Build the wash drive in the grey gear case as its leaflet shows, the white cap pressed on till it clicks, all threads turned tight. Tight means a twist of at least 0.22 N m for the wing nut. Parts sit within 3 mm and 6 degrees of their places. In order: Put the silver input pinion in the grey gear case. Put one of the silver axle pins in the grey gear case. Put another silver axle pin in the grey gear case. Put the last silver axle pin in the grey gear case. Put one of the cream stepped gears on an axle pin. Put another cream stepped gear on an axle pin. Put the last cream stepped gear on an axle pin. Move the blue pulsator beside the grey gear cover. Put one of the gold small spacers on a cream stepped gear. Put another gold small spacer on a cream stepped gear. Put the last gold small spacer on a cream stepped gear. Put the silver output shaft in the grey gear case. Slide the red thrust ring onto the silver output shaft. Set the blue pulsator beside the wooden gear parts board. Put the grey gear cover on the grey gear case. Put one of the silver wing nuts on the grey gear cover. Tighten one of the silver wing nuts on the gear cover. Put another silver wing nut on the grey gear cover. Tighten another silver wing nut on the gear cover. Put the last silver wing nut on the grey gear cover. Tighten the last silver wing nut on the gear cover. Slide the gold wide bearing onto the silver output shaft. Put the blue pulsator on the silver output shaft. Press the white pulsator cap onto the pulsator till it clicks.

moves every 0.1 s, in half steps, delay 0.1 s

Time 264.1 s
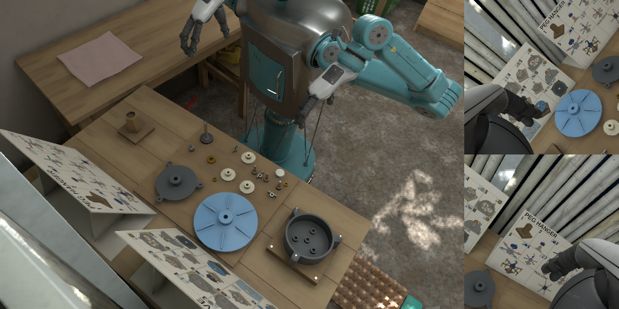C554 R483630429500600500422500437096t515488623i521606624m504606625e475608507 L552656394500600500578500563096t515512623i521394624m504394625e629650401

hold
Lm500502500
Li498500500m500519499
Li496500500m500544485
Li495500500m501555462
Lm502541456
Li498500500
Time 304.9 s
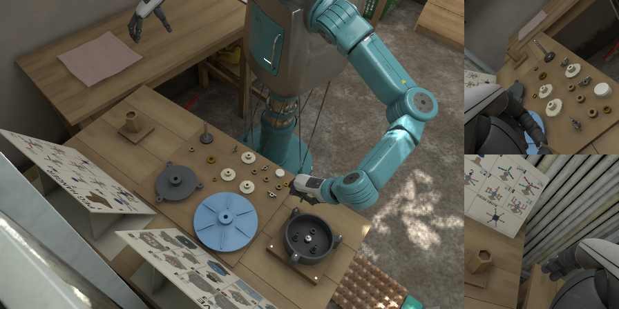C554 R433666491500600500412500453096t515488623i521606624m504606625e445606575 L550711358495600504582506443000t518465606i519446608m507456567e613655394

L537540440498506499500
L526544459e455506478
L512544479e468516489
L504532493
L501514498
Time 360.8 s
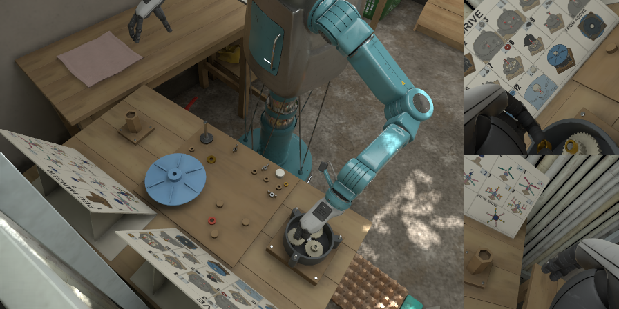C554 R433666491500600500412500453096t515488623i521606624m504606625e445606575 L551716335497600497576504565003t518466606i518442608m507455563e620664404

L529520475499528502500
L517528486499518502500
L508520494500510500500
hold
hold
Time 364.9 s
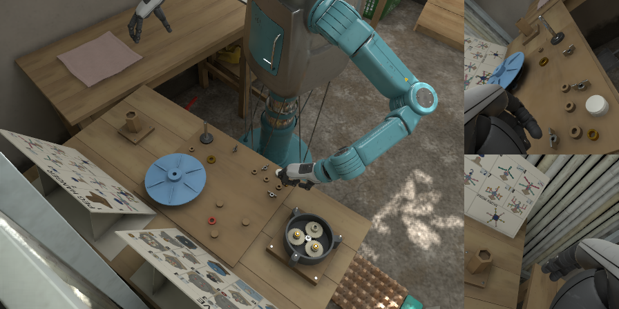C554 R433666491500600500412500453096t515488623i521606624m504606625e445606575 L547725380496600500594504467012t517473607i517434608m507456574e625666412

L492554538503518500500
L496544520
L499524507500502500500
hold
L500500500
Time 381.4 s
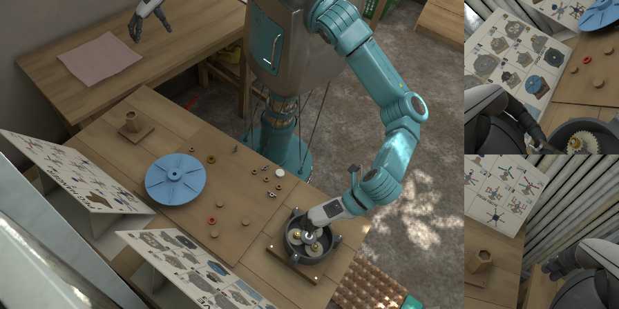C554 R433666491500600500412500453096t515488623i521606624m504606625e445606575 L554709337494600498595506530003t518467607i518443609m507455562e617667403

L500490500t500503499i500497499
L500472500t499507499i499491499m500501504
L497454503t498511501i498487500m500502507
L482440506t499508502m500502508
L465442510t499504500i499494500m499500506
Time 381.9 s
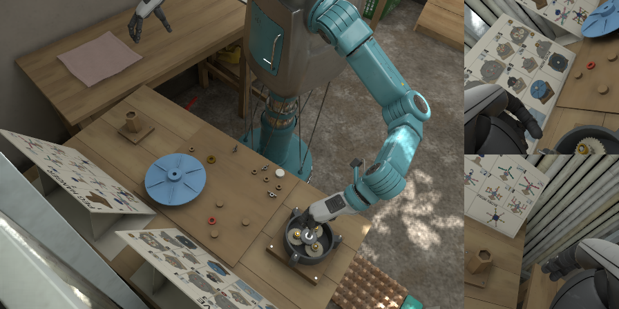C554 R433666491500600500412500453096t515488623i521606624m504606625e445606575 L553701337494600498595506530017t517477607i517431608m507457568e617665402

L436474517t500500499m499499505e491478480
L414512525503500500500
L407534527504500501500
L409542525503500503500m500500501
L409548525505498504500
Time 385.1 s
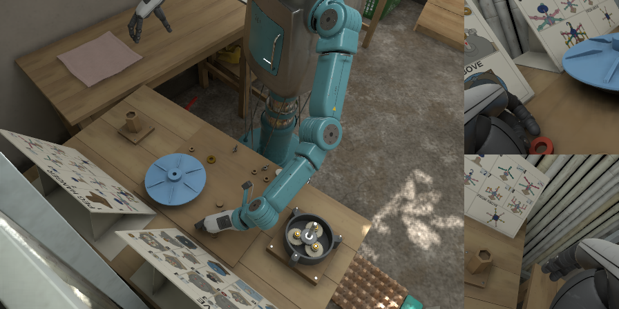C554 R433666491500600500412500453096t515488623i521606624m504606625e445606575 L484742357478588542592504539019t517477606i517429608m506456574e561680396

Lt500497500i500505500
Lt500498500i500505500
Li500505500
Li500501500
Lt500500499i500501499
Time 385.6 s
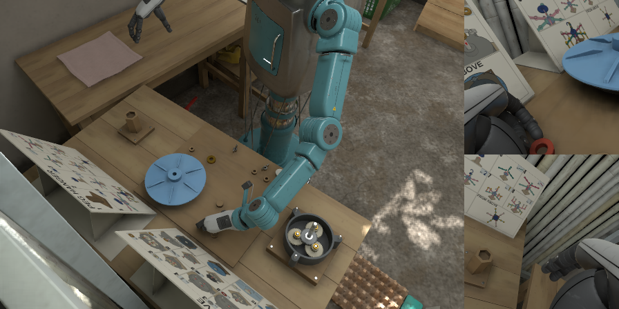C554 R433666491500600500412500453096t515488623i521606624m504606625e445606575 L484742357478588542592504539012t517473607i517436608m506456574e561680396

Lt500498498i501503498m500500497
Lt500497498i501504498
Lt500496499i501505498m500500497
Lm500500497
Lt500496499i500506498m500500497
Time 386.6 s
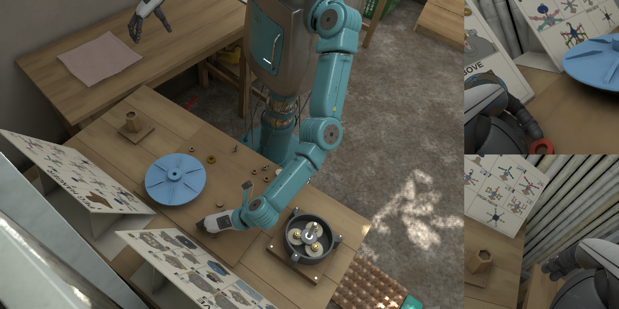C554 R433666491500600500412500453096t515488623i521606624m504606625e445606575 L484742357479588542592504539010t517472607i518436608m506456566e561680396

L537448490m500499498
L562442484
L579442480
L586444478
L587444477
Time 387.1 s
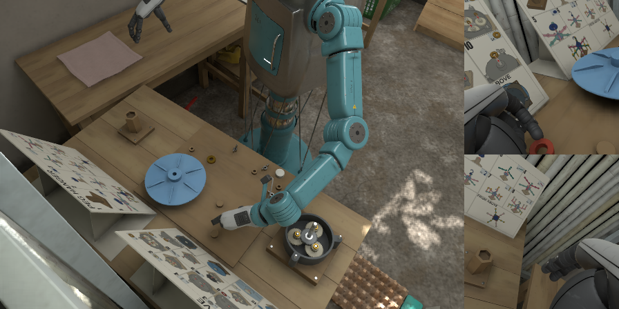C554 R433666491500600500412500452096t515488623i521606624m504606625e445606575 L498728353478589541592504540011t517472607i518436608m506455564e577677392

L587446477
L590448476
L590450476
L590452476
L591452475
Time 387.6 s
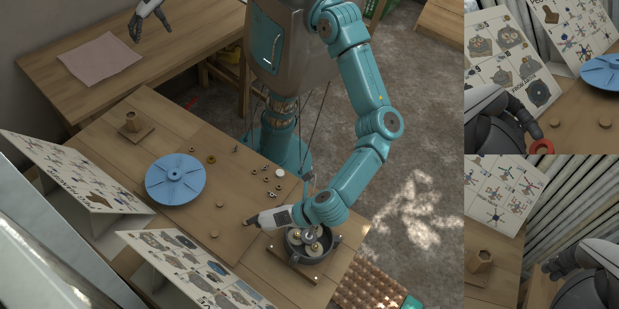C554 R433666491500600500412500452096t515488623i521606624m504606625e445606575 L522713347478588541592504540011t517472607i518436608m506455564e597667391

L593454476
L593458476
L587466477
L578474479
L557490485
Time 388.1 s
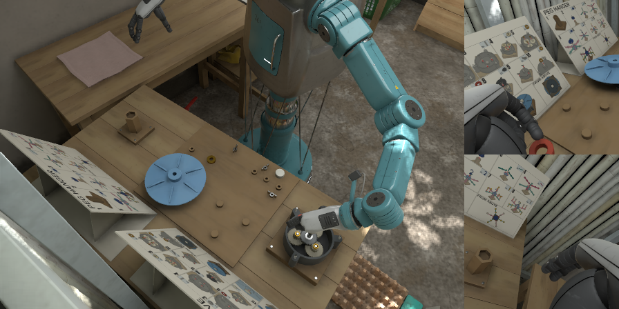C554 R433666491500600500412500452096t515488623i521606624m504606625e445606575 L546702340478588541592504539011t517472607i518436608m506455564e607660392

L537504490
L521508494
L507504498
hold
hold
L499506502504502495500
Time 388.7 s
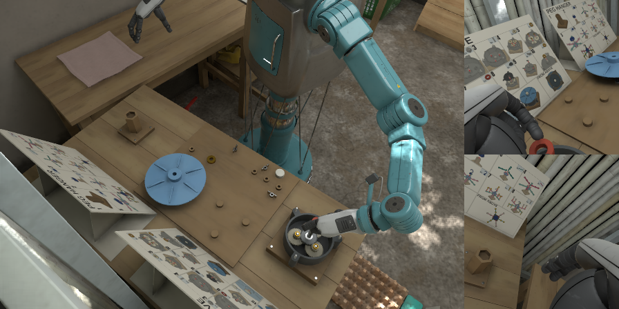C554 R433666491500600500412500453096t515488623i521606624m504606625e445606575 L554702338478588542592504539011t517472607i518436608m506455564e608659392

L500510503507500495500
L502512501505500497500
L500518500
L500526500
L500538500
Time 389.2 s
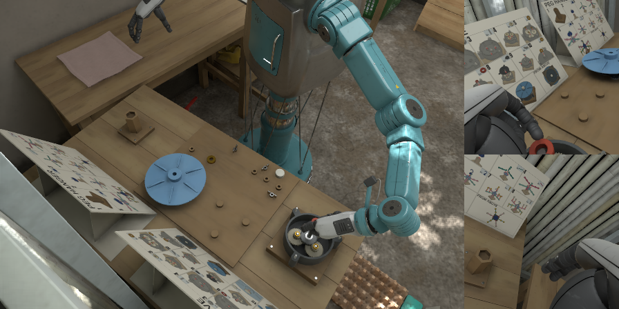C554 R433666491500600500412500453096t515488623i521606624m504606625e445606575 L554704339481587545592500539011t517472607i518436608m506455564e607658391

L500548500
L500556500
L501560498
L501556498
L501546498
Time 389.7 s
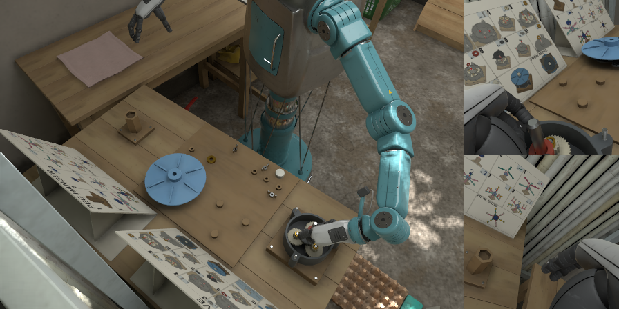C554 R433666491500600500412500453096t515488623i521606624m504606625e445606575 L554718339481587545592500539011t517472607i518436608m506455564e602664391

L501532498
L500516500
hold
L500500500
hold
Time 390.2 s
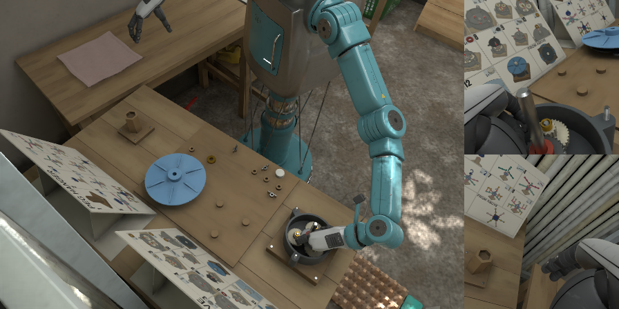C554 R433666491500600500412500453096t515488623i521606624m504606625e445606575 L554725339481587545592500539011t517472607i518436608m506455564e598666391

Lt501497498i501504498m500500499
Lt500499499i500501499m500500499
L500498500t500501500i500499500m500500501
Lt499502500m500500501
L500498500t500503500i500498500
L500496500t499504500i499495500m500500501
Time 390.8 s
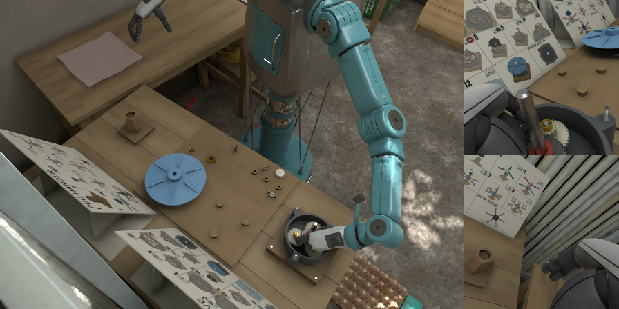C554 R433666491500600500412500453096t515488623i521606624m504606625e445606575 L554725339481587545592500539012t517473607i518435608m506455564e598666391

L500490500t499505500i499493500m500501505
L500472500m500500506e520482498
L500448500t500502500m500500506
L500422500m500500506
L500406500
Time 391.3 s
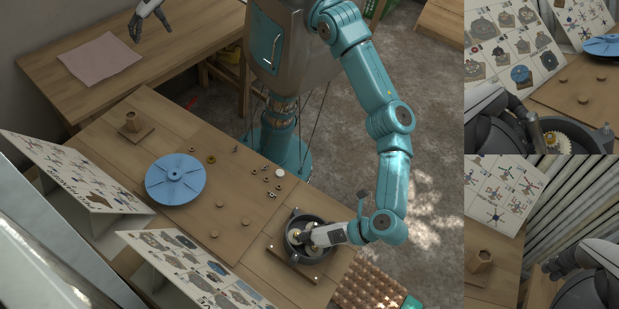C554 R433666491500600500412500453096t515488623i521606624m504606625e445606575 L554716338481587545592500539021t516478606i517428608m506456570e602663391

L499410502
L499424502
L500456500
hold
L500500500
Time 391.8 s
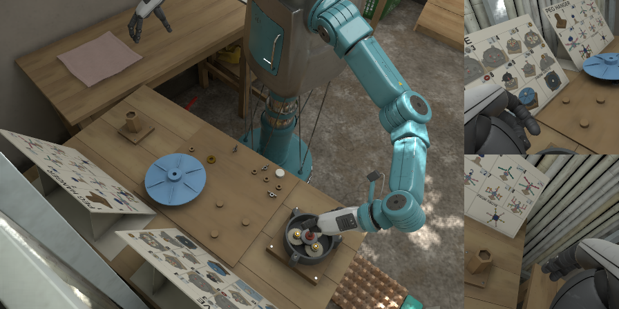C554 R433666491500600500412500453096t515488623i521606624m504606625e445606575 L554698338481588545592500539021t516478606i517428608m506456574e608655391

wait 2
Lt501502504i500496506m500500505
Lt501511513i500486514m499499521
Lt502523517i502474516m498478542
Lt498530512i504472509m498445544
Lt499522504i505483502m499446528
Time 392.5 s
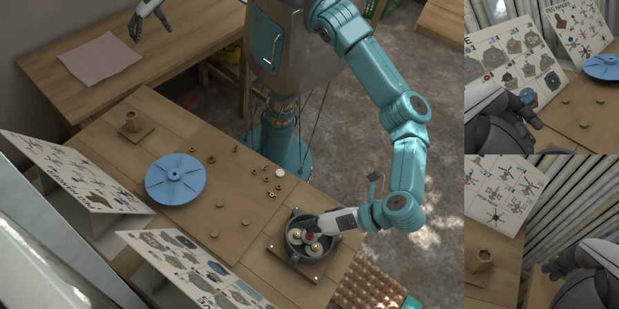C554 R433666491500600500412500453096t515488623i521606624m504606625e445606575 L554698338481587545592500539052t518494622i517406625m505447608e608655391

Lt498511499i503493499m500460509
Lt499504499m500482500
hold
hold
hold
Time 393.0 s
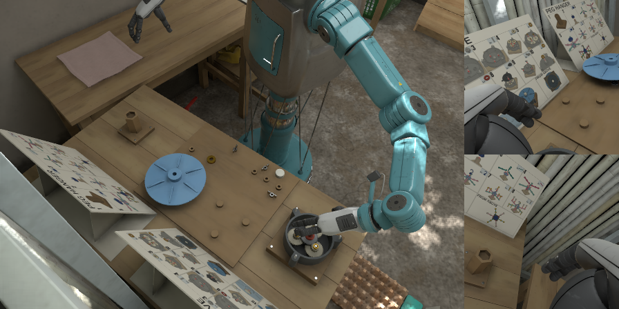C554 R433666491500600500412500453096t515488623i521606624m504606625e445606575 L554698338481587545592500539096t515512623i521394624m504395625e608655391

L481494510498496499500t500492501i500504501m500505500
L458488522495494496500t500489501i500510501m500511500
L434492536492490494500t500488501i500512501m500512500
L413502545490488494500t500488500i500512500m500512500e517506514
L404510550488486493500t500488500i500511500m500512500
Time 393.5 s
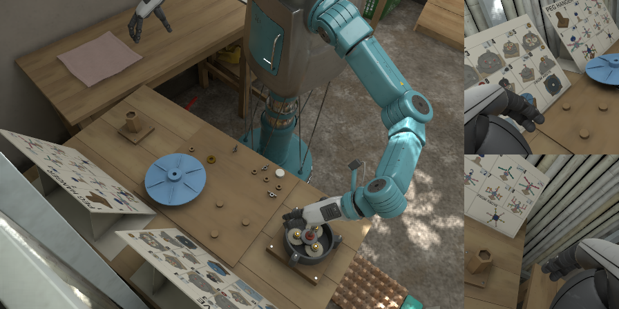C554 R433666491500600500412500453096t515488623i521606624m504606625e445606575 L543697344482590540590498544079t516500624i521406626m504405625e611657393

L401512553488486493500t500498500i500501500m500501500
L400514552488486493500t500493500i500504500m500503500
L404514550488486493500t500497500i500504500m500504500
L427512538491490495500i500504500m500505500
L450508526494494498500i500501500m500501500
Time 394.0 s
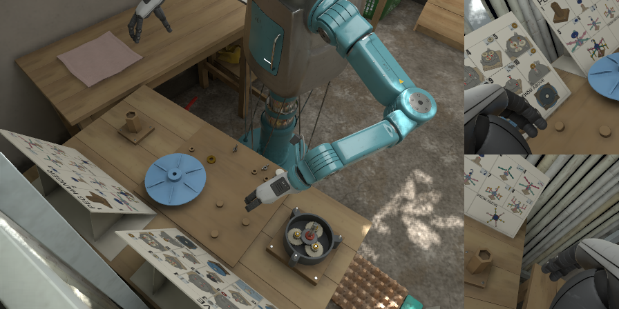C554 R433666491500600500412500453096t515488623i521606624m504606625e445606575 L517700357485595528584497555060t516490625i521415626m504414625e610652390

L462506518496494499500t500495500i500503500m500501500e480458478
L466508516496494499500t500499500i500501500e477454478
L472510515495494496500t500496500i500503500m500503500e481518495
L458510522495494496500t499503500i501500500m500501500e471588510
L435514534493492496500i500499500e446610512
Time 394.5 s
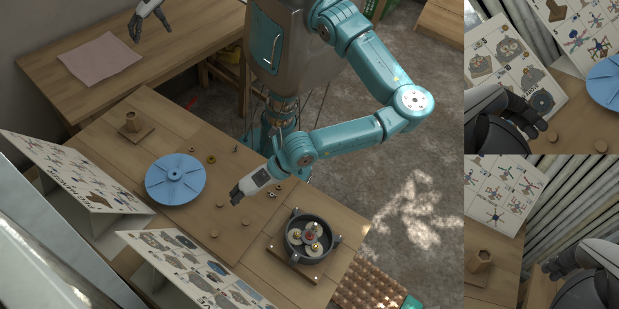C554 R433666491500600500412500453096t515488623i521606624m504606625e445606575 L508703362486596523580497560054t516487625i521418626m504417625e604645385

L419514541490490494500i500499500e424594507
L410516545488488493500t500501500e407584508
L403520547488486493500e393576515
L401522550488486493500
L401522550488486493500
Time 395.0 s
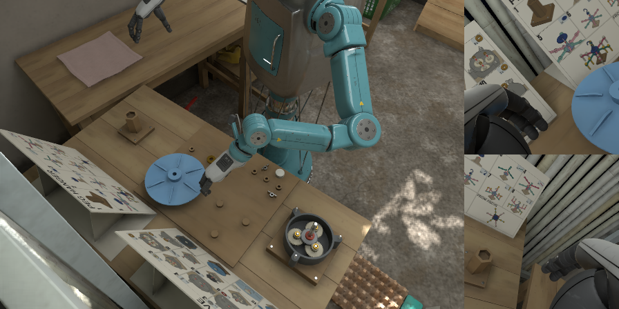C554 R433666491500600500412500453096t515488623i521606624m504606625e445606575 L485708374491599513573498568058t515490625i521417626m504417625e582671389

L402526549486486491500
L404528550486488491500
L412528546487488494500
L424528541488490495500
L446530528493492496500
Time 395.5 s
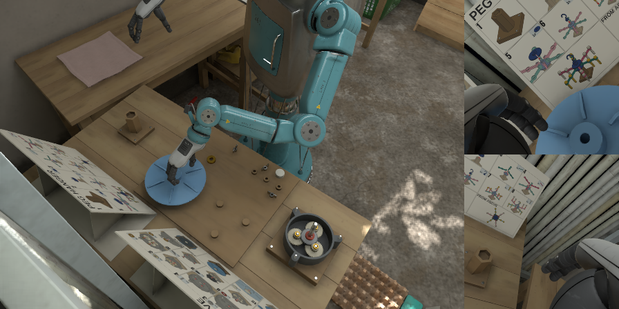C554 R433666491500600500412500453096t515488623i521606624m504606625e445606575 L460715386497600501564501577058t515490625i521417626m504417625e551681399

L467530517
L485518508498498499500
hold
hold
hold
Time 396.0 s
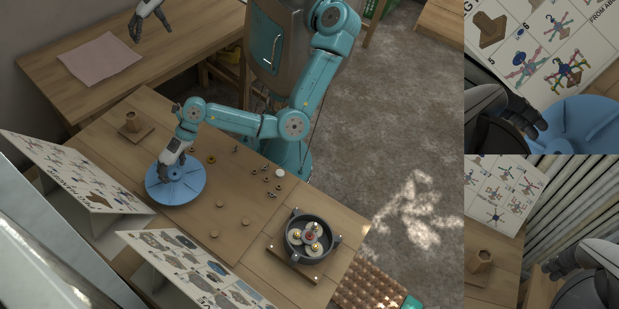C554 R433666491500600500412500453096t515488623i521606624m504606625e445606575 L453719390499600498562502579058t515490625i521417626m504417625e542682405

hold
L498514499500500503500t500497500i500502500m500503500
L497526500t500495500i500505500m500505500
L499528502m500505500
L500522500t500496500i500505500m500505500
L500514500t500496500i500505500m500505500
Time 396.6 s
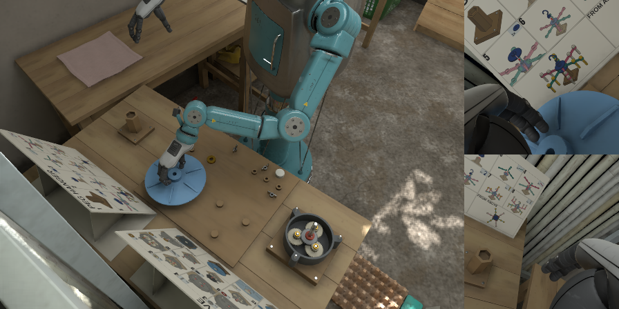C554 R433666491500600500412500453096t515488623i521606624m504606625e445606575 L453724390498600498562502579050t515486625i521421626m504421625e542683406

Lt500496500i500505500m500505500
Lt500496500i500506500m500505500
Lt500496500i500506500m500505500
Lt500501500i500506500m500505500
Lt500496499i500503499m500501499
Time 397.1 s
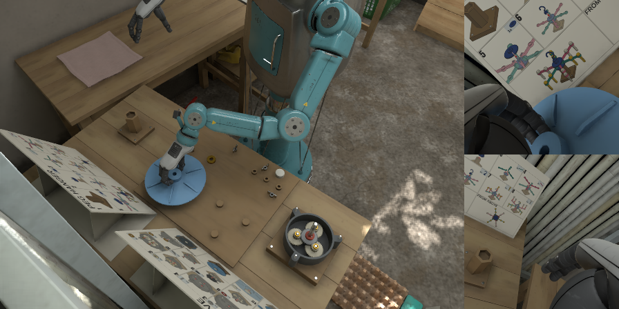C554 R433666491500600500412500453096t515488623i521606624m504606625e445606575 L453725390498600498562503579039t515482625i521428626m504428625e542684407

Lt501485497i500509498m500503499
Lt502474494i499513496m500505498
Lt502472493i499516496m500508498
Lt502476494
L501498498t502482496i500513497m501507498
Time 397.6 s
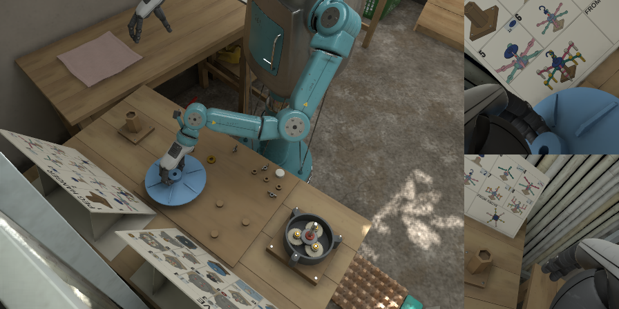C554 R433666491500600500412500453096t515488623i521606624m504606625e445606575 L453726390498600498562502579035t515479624i521430625m504429625e542684407

L508486494500498500500
L518474484500494500500
L540474468500488500500m500507498
L558482455500482500500t502480496e546494473
L570492444500478500500t502477494i498515496m500508497e556494471
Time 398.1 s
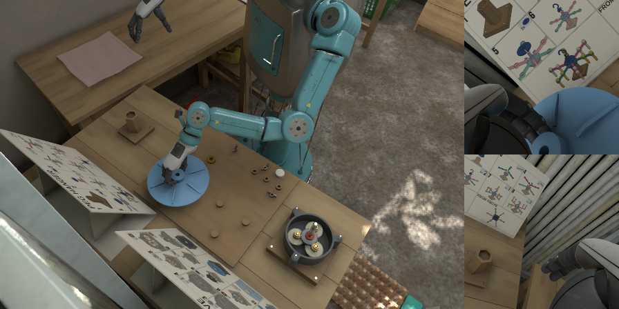C554 R432666491500600500412500453096t515488623i521606624m504606625e445606575 L457722386498600498558503581035t515480624i522430625m504429625e546683404

L576500441500478500500t502475493i498517495m500509497
L578506440500476500500t503473493
L576512441500476500500
L576516441500476500500
L574520442500478500500
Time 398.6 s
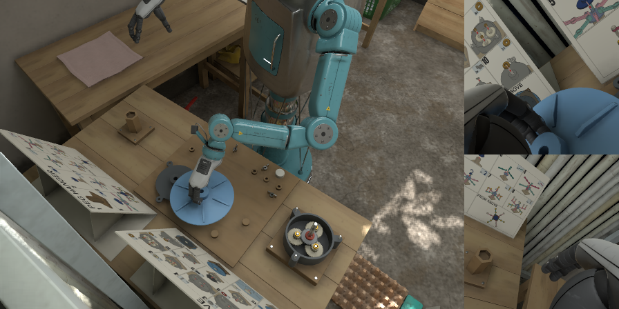C554 R433666491500600500412500453096t515488623i521606624m504606625e445606575 L478722370498600498539503592034t515479624i521430625m504429625e562683398

L566524449501480498500
L554526457500482497500
L536528473498488499500e522496495
L521526484500492500500
L511516493
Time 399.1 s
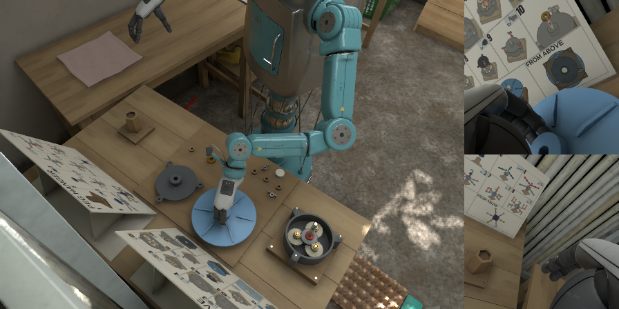C554 R433666491500600500412500453096t515488623i521606624m504606625e445606575 L493729358499600498523503597034t515479624i521430625m504429625e572682396

hold
hold
hold
L500500500
L497504500
L496506502
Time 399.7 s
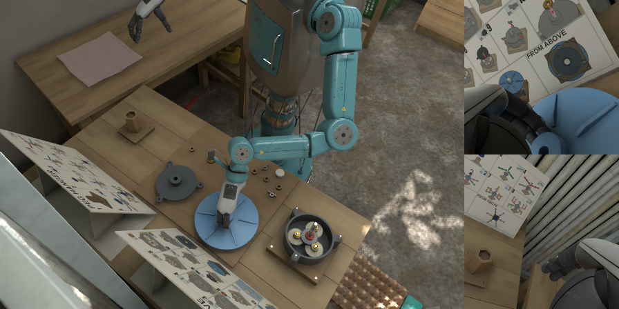C554 R433666491500600500412500453096t515488623i521606624m504606625e445606575 L495731357499600498522502598034t515479624i521430625m504429625e573682396

L499504502t502474493m501509497
hold
L500500500
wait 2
Lt501480495i500513497m500507498
Lt500493499i500505499m500502499
L500498500t500501500i500499500m500499500
Lt500501500m500499500
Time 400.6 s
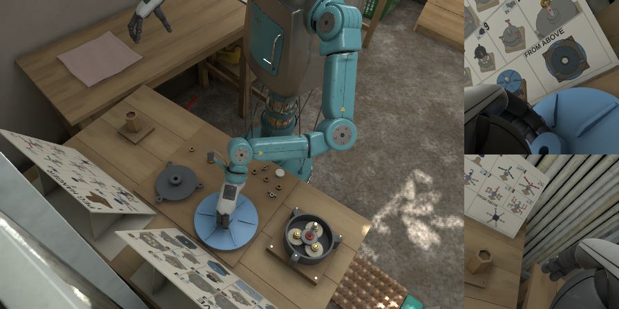C554 R433666491500600500412500453096t515488623i521606624m504606625e445606575 L494732357499600498522502598036t515480625i521429626m504429625e573682397

L500496500t500501500i499498500m500498500
L500490500t500502500i500498500m500498500
L500468500t500505500i500494500m500494500
L499448502t500509500i500489500m500490500
L487432510t500507500i500491500
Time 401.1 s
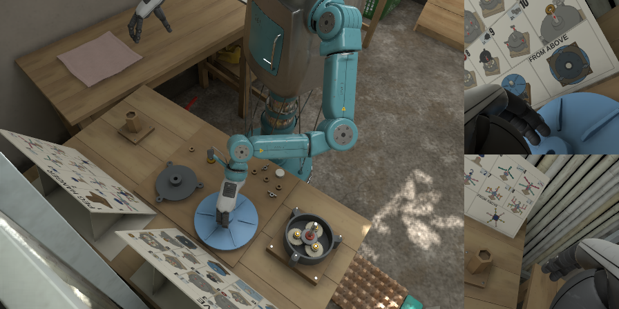C554 R433666491500600500412500453096t515488623i521606624m504606625e445606575 L494728357499600498522502598046t515485625i521424626m504424625e573681396

L471430523500496500500
L444454545500492500500t500501500
L423484561500490500500
L412502568498490499500
L411508569500490497500
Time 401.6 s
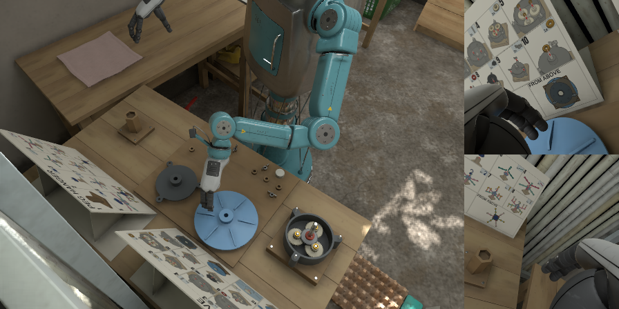C554 R433666491500600500412500453096t515488623i521606624m504606625e445606575 L481716368499600498516503599058t515490625i521417626m504417625e560682397

L412514568500490500500e406500544
L414520566500490500500
L420524561500490500500
L431528554500492500500
L452530538499496502500
